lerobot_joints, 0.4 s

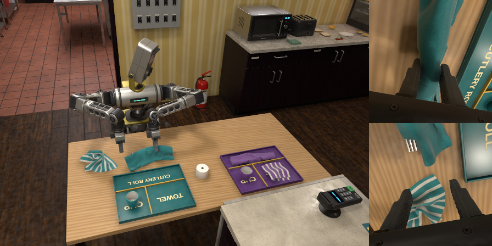R joints 122 30 -110 77 -60 97 -46, 486 -169 157, -7 1 -100, 100 0 -7, 56. L joints 111 21 -102 106 89 -78 -5, 449 31 66, 33 0 -94, 94 0 33, 27. Torso joints 288. Base. Camera 1707 -229 1178, -77 26 -58, 29 95 4
{"right_j1.pos": 121.8, "right_j2.pos": 30.0, "right_j3.pos": -109.5, "right_j4.pos": 77.3, "right_j5.pos": -59.9, "right_j6.pos": 96.6, "right_j7.pos": -46.5, "right_grip.pos": 51, "left_j1.pos": 111.5, "left_j2.pos": 21.0, "left_j3.pos": -102.2, "left_j4.pos": 105.7, "left_j5.pos": 88.8, "left_j6.pos": -78.3, "left_j7.pos": -5.5, "left_grip.pos": 24, "t1.pos": 288.3, "forward.pos": 0.0, "left.pos": 0.0, "turn_left.pos": 0.0}

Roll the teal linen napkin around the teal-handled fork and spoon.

{"right_j1.pos": 121.7, "right_j2.pos": 30.1, "right_j3.pos": -109.6, "right_j4.pos": 77.5, "right_j5.pos": -60.0, "right_j6.pos": 96.4, "right_j7.pos": -46.4, "right_grip.pos": 51, "left_j1.pos": 116.6, "left_j2.pos": 21.1, "left_j3.pos": -105.3, "left_j4.pos": 115.3, "left_j5.pos": 74.6, "left_j6.pos": -77.0, "left_j7.pos": 7.0, "left_grip.pos": 21, "t1.pos": 289.8, "forward.pos": 0.0, "left.pos": 0.0, "turn_left.pos": 0.0}
